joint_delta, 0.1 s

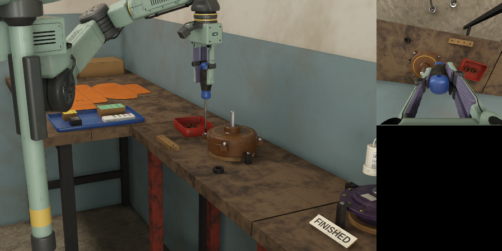R joints -36 108 66 106 66 106 115, 627 -155 1017, 2 0 -100, 21 98 0, 31. Torso joints 603. Base. Camera -400 -1068 1282, 69 66 -28, 69 -72 0

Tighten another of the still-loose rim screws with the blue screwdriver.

R500497500502503499511491 B500500500
